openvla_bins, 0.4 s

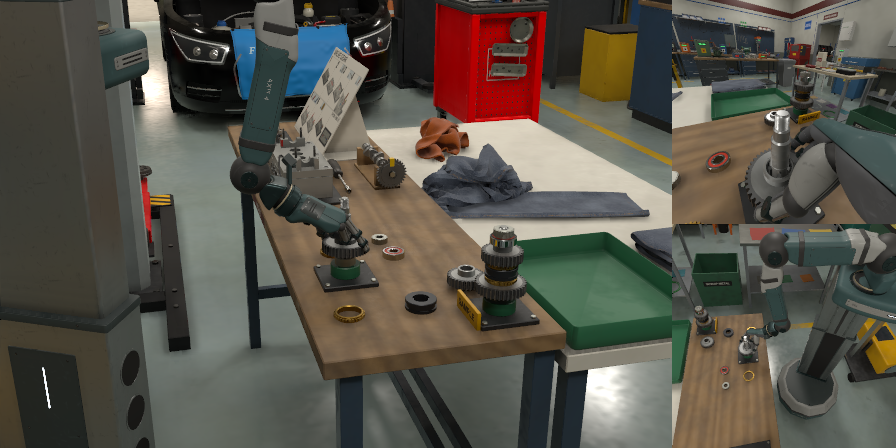R 16 34 1622, 37 56 74, 81 20 -55, 55, tips 14 1 125, 14 96 126, 6 45 62. Base. Camera 698, -2 -93 -36

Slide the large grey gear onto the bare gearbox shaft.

128 136 131 128 128 128 105 128 128 128 128 128 128 128 128 128 128 128 128
